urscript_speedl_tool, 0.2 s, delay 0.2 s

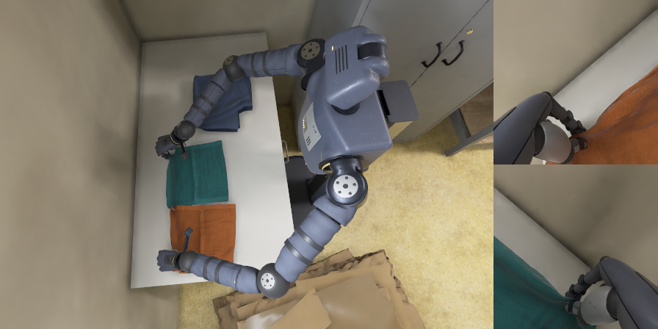R -381 1162 454, -11 99 -3, -98 -11 -18, 0, tips 15 37 125, 22 52 126, 9 52 126, -13 48 122, -28 49 110. L -330 1183 26, -6 100 4, 100 6 -2, 2, tips 16 -35 125, 22 -52 126, 9 -52 126, -13 -47 122, -28 -49 109. Base. Camera 2025, -2 94 33, 100 2 0

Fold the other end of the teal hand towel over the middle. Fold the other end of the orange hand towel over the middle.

speedl(in_tool([0.001, -0.008, -0.004, 0.00, 0.00, 0.00]), a=5) # right
rq_move(255) # right
set_thumb([0.000, 0.000, 0.000]) # right
set_index([0.000, 0.000, 0.000]) # right
set_middle([0.000, 0.000, 0.000]) # right
set_ring([0.000, 0.000, 0.000]) # right
set_little([0.000, 0.000, 0.000]) # right
speedl(in_tool([0.003, 0.013, -0.022, 0.06, 0.00, -0.06]), a=5) # left
rq_move(255) # left
set_thumb([0.000, 0.000, 0.000]) # left
set_index([0.000, 0.000, 0.000]) # left
set_middle([0.000, 0.000, 0.000]) # left
set_ring([0.000, 0.000, 0.000]) # left
set_little([0.000, 0.000, 0.000]) # left
set_base([0.000, 0.000, 0.00])
